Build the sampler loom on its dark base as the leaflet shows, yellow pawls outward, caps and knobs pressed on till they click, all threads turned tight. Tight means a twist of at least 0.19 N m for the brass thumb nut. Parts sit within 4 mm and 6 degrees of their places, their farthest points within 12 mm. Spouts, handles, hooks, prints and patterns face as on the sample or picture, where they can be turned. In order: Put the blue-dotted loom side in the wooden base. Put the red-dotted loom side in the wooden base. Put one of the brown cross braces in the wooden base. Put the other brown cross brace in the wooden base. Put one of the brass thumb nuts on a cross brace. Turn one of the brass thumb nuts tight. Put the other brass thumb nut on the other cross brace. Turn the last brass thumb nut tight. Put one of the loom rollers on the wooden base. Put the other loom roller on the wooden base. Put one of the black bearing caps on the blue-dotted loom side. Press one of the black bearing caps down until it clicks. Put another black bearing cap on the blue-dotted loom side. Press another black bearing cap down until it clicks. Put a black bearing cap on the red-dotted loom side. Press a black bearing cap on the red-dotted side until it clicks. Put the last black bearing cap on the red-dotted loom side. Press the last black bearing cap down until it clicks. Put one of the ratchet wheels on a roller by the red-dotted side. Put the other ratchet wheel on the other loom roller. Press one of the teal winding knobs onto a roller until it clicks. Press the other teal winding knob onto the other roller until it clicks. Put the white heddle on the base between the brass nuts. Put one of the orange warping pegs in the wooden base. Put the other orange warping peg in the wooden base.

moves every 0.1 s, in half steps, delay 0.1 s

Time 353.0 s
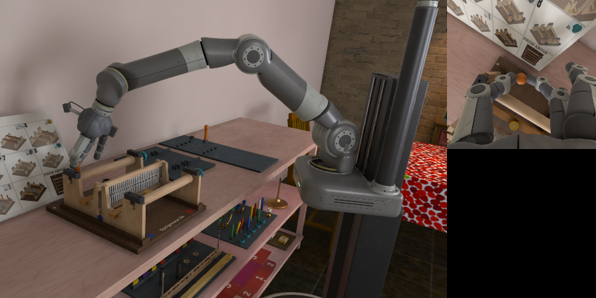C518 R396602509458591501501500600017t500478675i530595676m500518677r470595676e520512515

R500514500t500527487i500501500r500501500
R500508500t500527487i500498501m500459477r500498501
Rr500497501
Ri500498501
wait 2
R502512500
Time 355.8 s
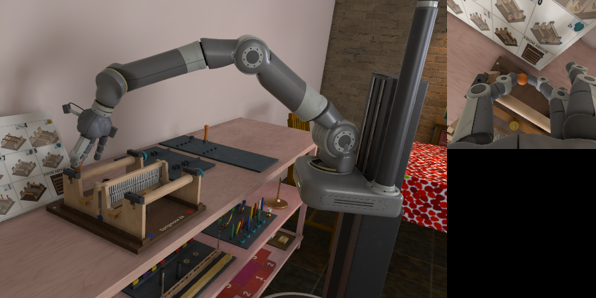C518 R397603509459591501501500600015t500481674i530595676m500519677r470595676e520513516

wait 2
R500502502
R498504506
R497508508
R496510506
R498510502
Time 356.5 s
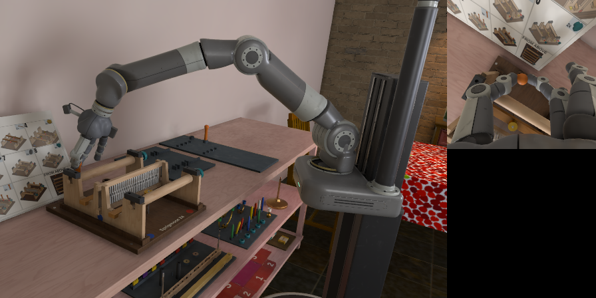C518 R396604510459591501501500600015t500481674i530595676m500519677r470595676e519513517

R500508498502500500500
R502506496504500502500
R504506494508500503500
R503506492512500503500
R503506492510500503500
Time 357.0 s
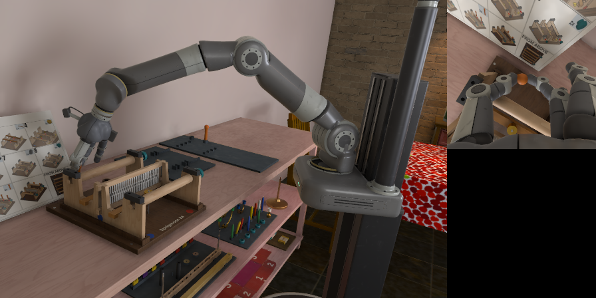C518 R396606510458591504501497600015t500481674i530595676m500519677r470595676e519514515

R502510494
R500510500
R500512500498500498500
R500514500496500498500
R500514502494500498500
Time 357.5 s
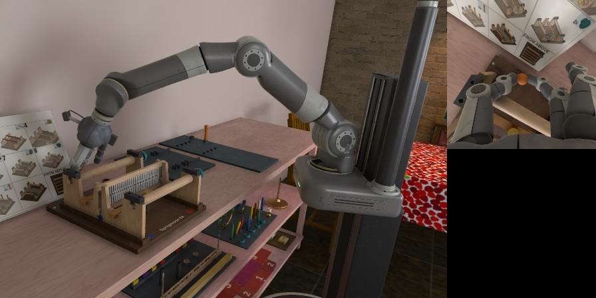C518 R397608509457590507501493600015t500481674i530595676m500519677r470595676e520514512

R500512502
hold
R500504498498500498500
hold
hold
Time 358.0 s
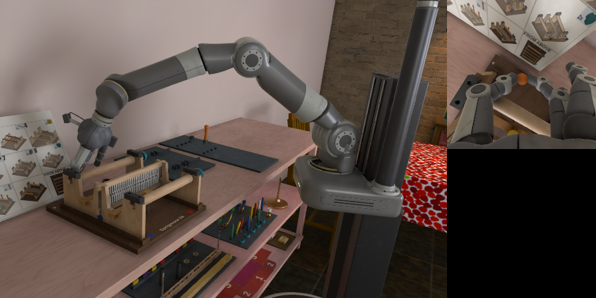C518 R396609509458590505501495600015t500481674i530595676m500519677r470595676e519515513

R500506498
R500512498
R500518500t500526488i500499500m500459478r500499500
R502518500
R502516500
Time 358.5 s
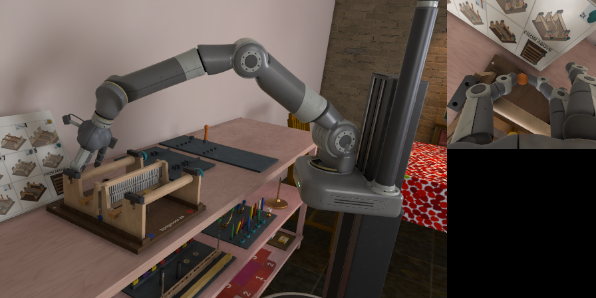C518 R396611509458590505501496600015t500481674i530595676m500519677r470595676e518515513

hold
hold
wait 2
R500510500t500518492m500469486
R500506500t500505498m500490497
R500502500t500499500m500501500
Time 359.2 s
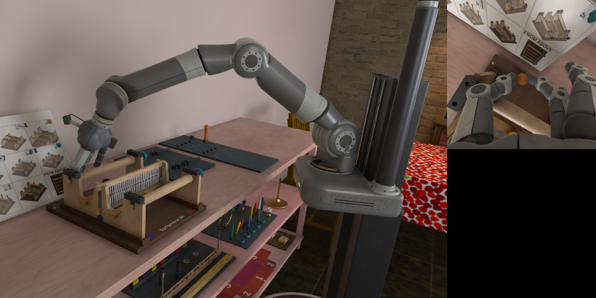C518 R396611509457590505501496600015t500481674i530594676m500520677r470594676e519515513

R500500500t500498500m500502500
Rt500497500m500503500
Rt500496500i500502499m500504500r500502499
Rt500484501i500515492m500513500r500516492
R500496500i500517491r500520489
R500478500t500488501i500516490
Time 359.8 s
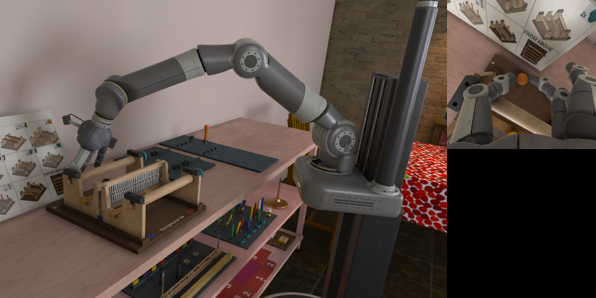C518 R396611509458591504501496600030t500474674i530598674m500527678r470599674e518515513

R502458506i500515490r500514490
R514438525498504498500i500512491r500511492
R523428546498508496500t500499501i500510492r500509493
R535436568496508496500r500505496
R542454583496510494500
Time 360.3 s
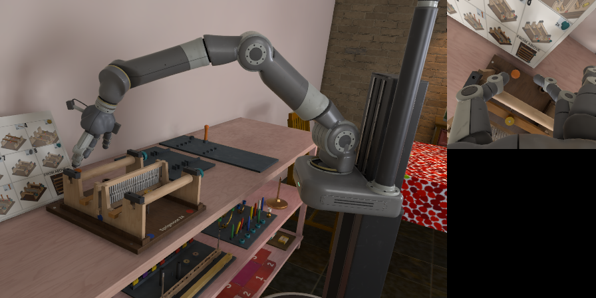C518 R399598514459591505504497600050t500462675i530621660m500535678r470622659e523509516

R544466591496510494500
R544474591496510494500
R546480591496512494500
R547484593498512494500
R547486593497510492500
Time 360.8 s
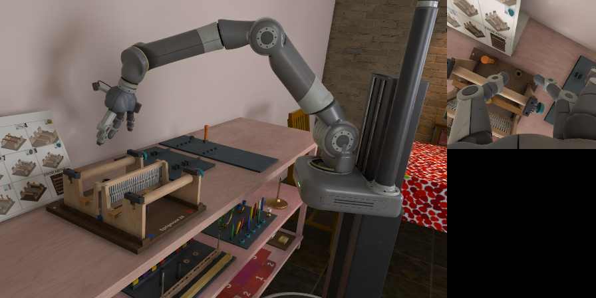C518 R412588539463593504514501599050t500462676i530624657m500536678r470624657e532498526

R549490593495512492500
R547492595496512494500
R547494595498510494500
R547496593498510494500
R549498593498512494500
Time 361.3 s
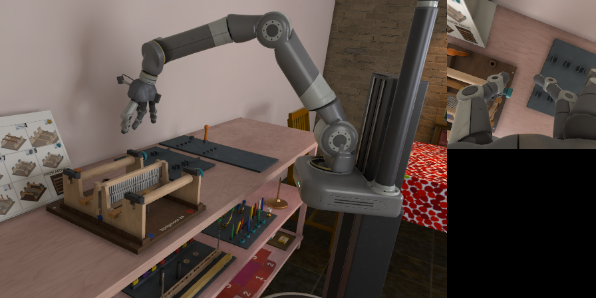C518 R425586565469595505525503597050t500462676i530624657m500536678r470624657e538494536

R549500595498512494500
R547500593496512494500
R547502593496512494500e509500539
R547502595498512494500e507502540
R547504595498512494500e504506536
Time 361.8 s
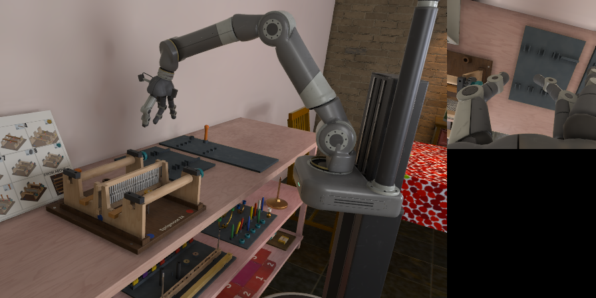C518 R438586592474596505536505593050t500462676i530624657m500536678r470624657e542492546

R547506593498512494500
R547506593500512494500
R549508593500512494500
R549508593498512496500
R547510593498512496500
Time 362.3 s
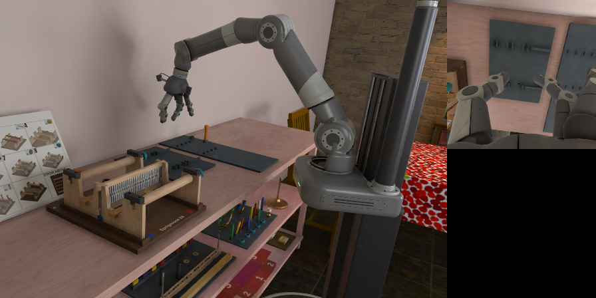C518 R452587618480598506547505588050t500462676i530624657m500536678r470624657e542495556

R547510595500512494500
R547510593500510494500
R547512593498510496500
R549514595500512496500
R547516593500512496500
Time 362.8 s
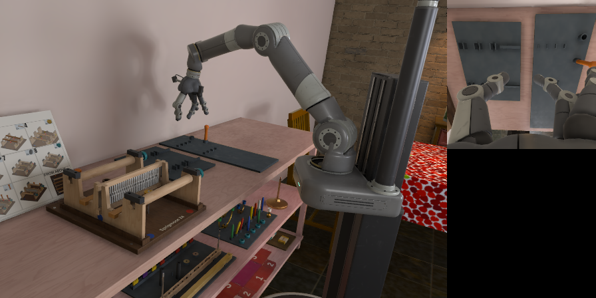C518 R465590644485599505556504583050t500462676i530624657m500536678r470624657e541502569

R546516591500512494500
R547518593500512494500
R547520593500512496500
R546524591500512496500
R544528589500510496500
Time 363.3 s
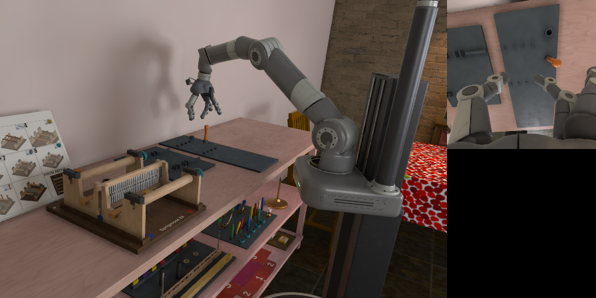C518 R479595671490599505566502576050t500462676i530624657m500536678r470624657e540515585

R540532579502508498500
R533536566502508498500
R521532539
R509528517
R502514506
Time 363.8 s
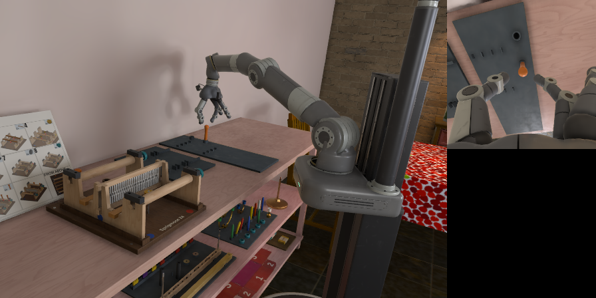C518 R489604690494600506571500570050t500462676i530624657m500536678r470624657e542533600

hold
R500500500500502500500
hold
hold
hold
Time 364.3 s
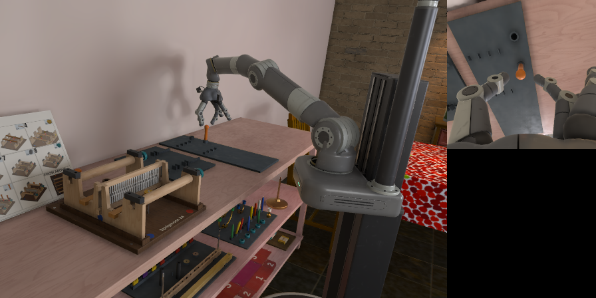C518 R489606691494600506572500570050t500462676i530624657m500536678r470624657e542534600

hold
R498512500t500505500m500495500
R498528498
R500538498t500505500
R500536500t500505500m500495500
R500532500t500505500
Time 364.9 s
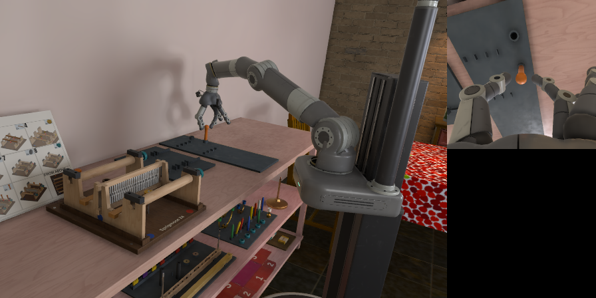C518 R489612690494600506572500570041t500467676i530624657m500531678r470624657e541535600

R500524500t500505500m500495500
R500514500t500505500m500496500
Rt500505500m500496500
Rt500505500m500496500
Rt500505500m500496500
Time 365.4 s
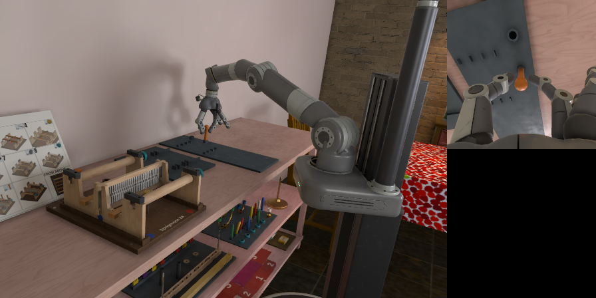C518 R489617690494600506572500570027t500474676i530624657m500524678r470624657e541536600

Rt500505500m500496500
Rt500505500m500496500
Rt500505500m500496500
Rt500505500m500496500
Rt500505500m500496500
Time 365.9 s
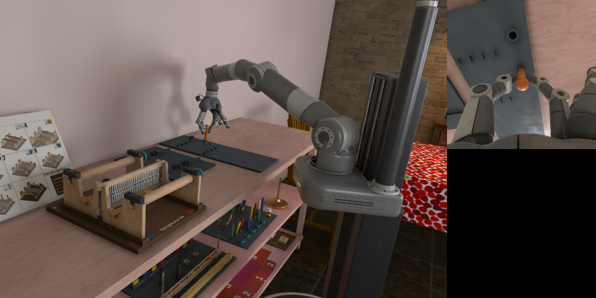C518 R489617690494600506572500570014t500481676i530624657m500519678r470624657e541536600

Rt500501500m500499500
Rt500503498i500498502m500493497r500498502
Rt500507497i500493506m500488495r500494505
Rt500509496m500485494r500493506
Ri500492506m500487495r500492506
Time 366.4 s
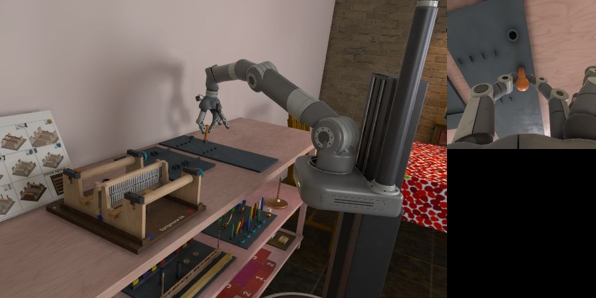C518 R489617690494600506572500570011t500483676i530620661m500517677r470621660e541536600

R500496500t500509496i500492506m500486495r500492506
R500480498i500492506r500492506
R498462494t500509497i500492505r500492505
R486450471500496500500i500492505r500492505
R474450446500494498500i500492505r500492505
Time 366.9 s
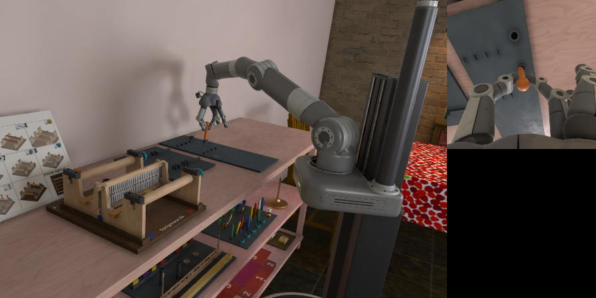C518 R488611689494600506571500570010t500483675i530608669m500517678r470608669e541535600

R463460422500494498500i500492505r500492505
R456470411500492500500i500493504
R453478407500490500500
R453482405500490498500e492450442
R451484403500492498500
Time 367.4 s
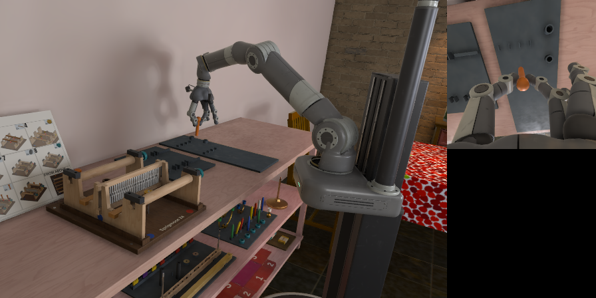C518 R477602666493600506566500575010t500484676i530599675m500517678r470600675e537517584

R451486403498492500500
R453488403498490500500
R453490405498490498500
R451492405500490498500
R451494403500490500500
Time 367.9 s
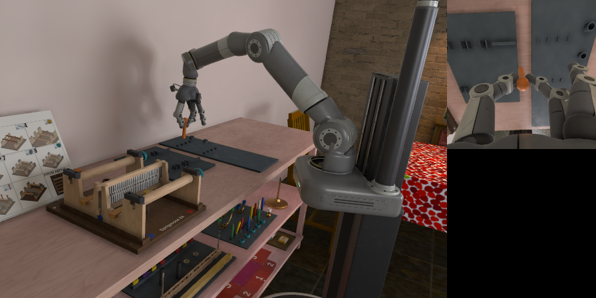C518 R463599639494600505559500581010t500484676i530598675m500517678r470600675e535507569

R451492403498490500500
R453492405498490500500
R451496405498490500500
R451496403500492500500
R453496405500492500500
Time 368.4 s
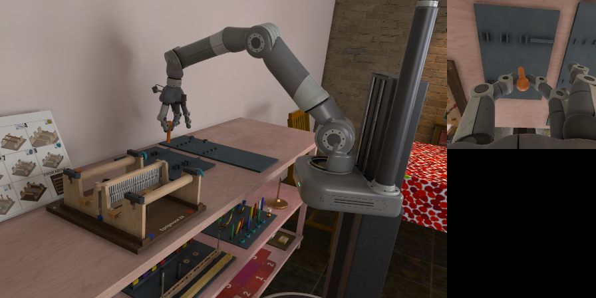C518 R450597612493600504551500586010t500484676i530598675m500517678r470600675e533503556

R453498405498490500500
R451500405498490500500
R451500403500490500500
R451500401500490500500
R453502403500490500500
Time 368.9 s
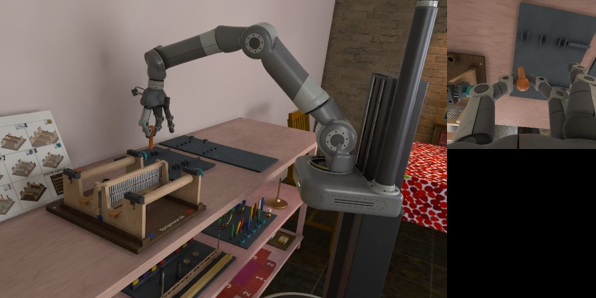C518 R436597585493600503543500591010t500484676i530598675m500517678r470600675e529503545

R453504405500490500500
R451504405500490502500
R451506405498490502500
R453508405498492500500
R453512405500492500500
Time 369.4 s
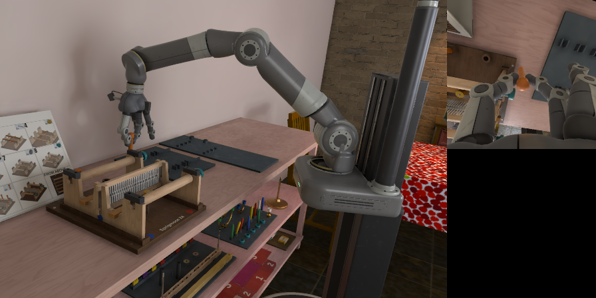C518 R423598558492600502534500594010t500484676i530598675m500517678r470600675e523508534

R453516405500492502500
R458522415500492502500
R465528432500494500500
R477532457498496500500
R489528481498498502500
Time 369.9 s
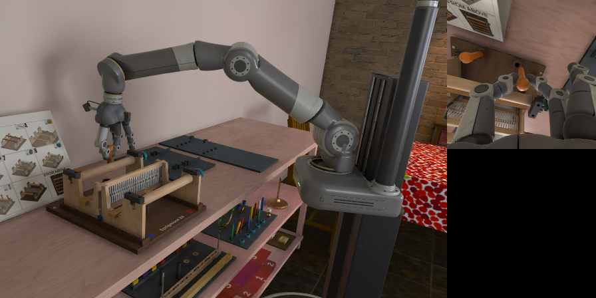C518 R411604535492600502528500596010t500484676i530598675m500517678r470599675e514519525

R498514496
hold
hold
R500500500
hold
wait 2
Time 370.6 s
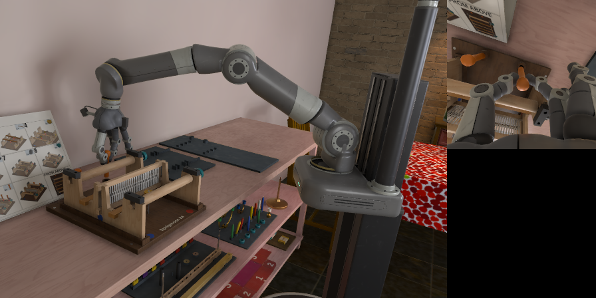C518 R410607534491600502527501596010t500484676i530598675m500517678r470599675e513521524

R500502502
R500506502
R500510502
R500510500
R500510500e498504506
R500510498502500500500e498504504
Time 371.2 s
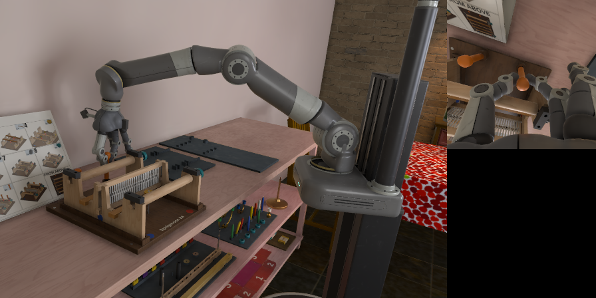C518 R410609534491600502527501596010t500484676i530598675m500517678r470599675e513521525

R500510498504500498500
R500508496506500498500
R500510496508500497500
R500512496
R500512498
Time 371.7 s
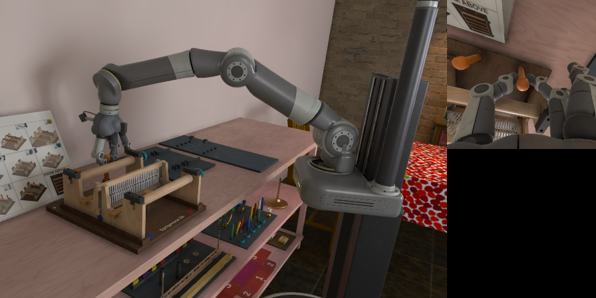C518 R410612534493600506527496596010t500484675i530598675m500517678r470599675e512524523

R500510500
R500506500
hold
hold
R500504500
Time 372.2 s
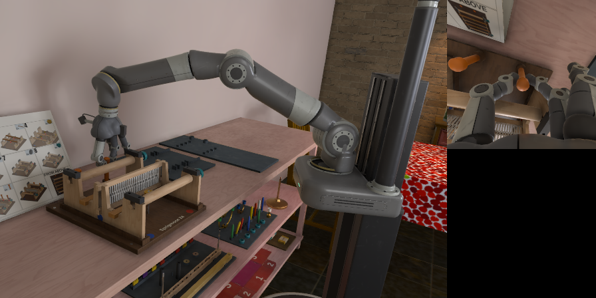C518 R410613533493600507527495596010t500484675i530598675m500517678r470599675e512524523

R500512500t500515493i500501499m500476489r500502498
R500520500t500524488m500463479
R502522500t500526486i500499500m500460476r500500499
R502522500i500497501m500460477r500496502
R500516500r500495502
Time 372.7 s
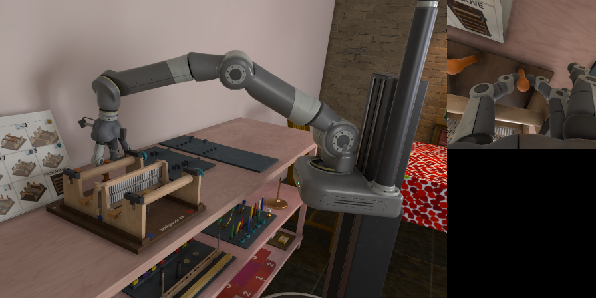C518 R410616534493600507527496596008t500485675i530598675m500516677r470600674e511525523

Ri500498501r500496502
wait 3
R500510500t500513495m500478491
R500504500t500499500m500499500
R500502500t500499500m500501500
R500500500t500498500m500502500
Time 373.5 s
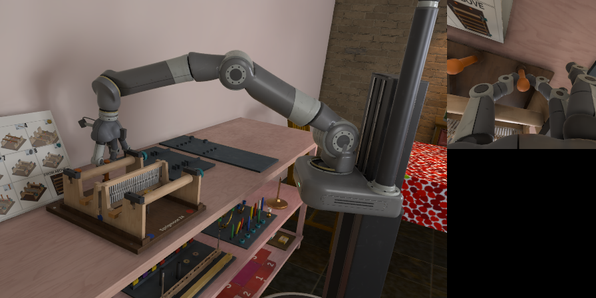C518 R410616533493600507527495596010t500484675i530595676m500517677r470595676e511525523

Rt500497500m500503500
Rt500490500i500508496m500508500r500509496
Rt500485500i500517491m500512500r500517491
R500496500t500488501i500519489m500509501r500520488
R500478500i500516489r500518487
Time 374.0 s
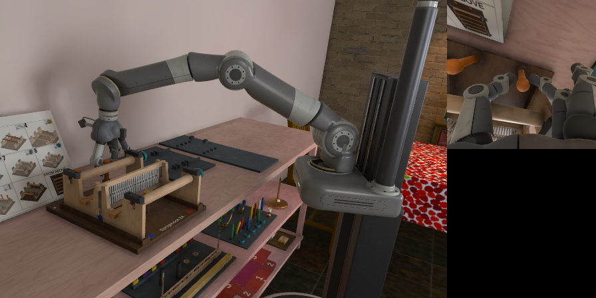C518 R410616533493600507527496596032t500473675i530607670m500528677r470607670e511525523

R502456502i500512491
R507432508i500509492r500508493
R511416517i500506495
R527416536r500503497
R542422553i500505496
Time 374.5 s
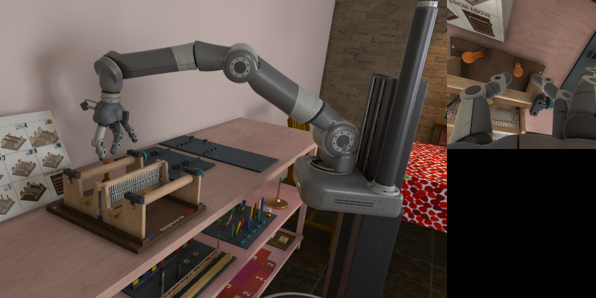C518 R412599536493600507527496596039t500468676i530621660m500530678r470623658e514520524

R551432567i500503497
R553440572
R555448572
R557450574
R553454568
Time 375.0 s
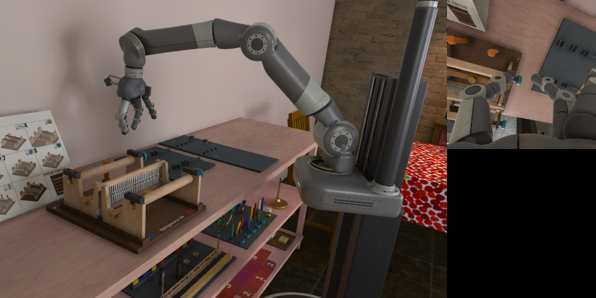C518 R427582555492600506527496596039t500468676i530625657m500530678r470624657e527503530

R544460559
R531468542
R520478525
R509490509
hold
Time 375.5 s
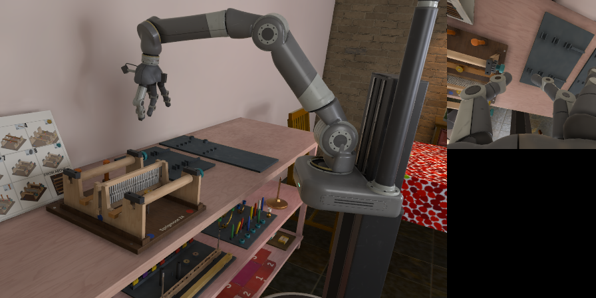C518 R436573567493600506527496596039t500468676i530625657m500530678r470624657e535496535

hold
R500500500
hold
hold
hold
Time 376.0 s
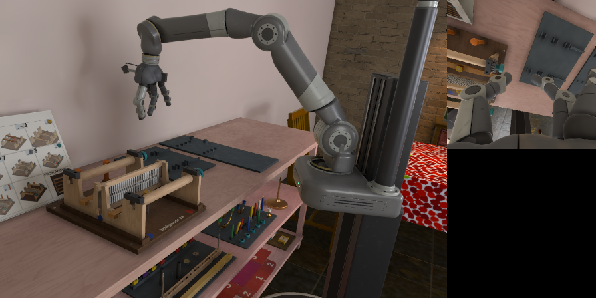C518 R436573567493600506527496596039t500468676i530625657m500530678r470624657e535496535

hold
hold
hold
hold
hold
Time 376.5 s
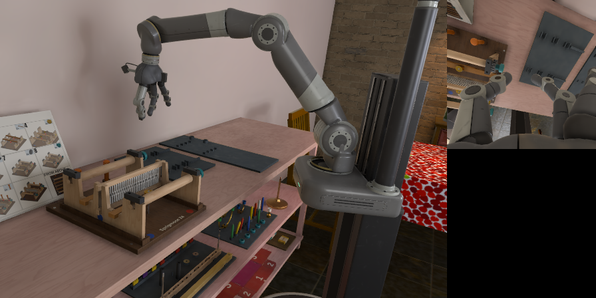C518 R436573567493600506527496596039t500468676i530625657m500530678r470624657e535496535

done
